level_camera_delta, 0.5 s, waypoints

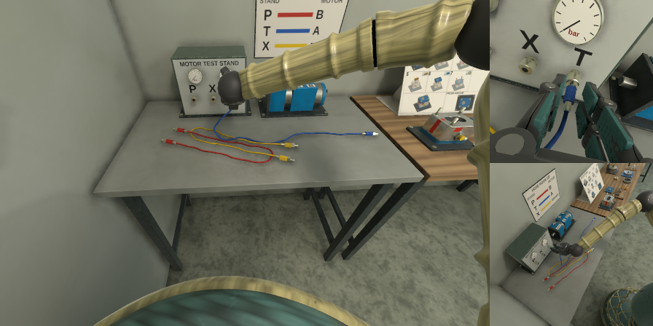R -48 353 725, -7 54 84, 100 1 8, 26. Camera 1322, 0 70 72, 100 0 0

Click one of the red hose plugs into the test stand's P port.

R499491489498500500501
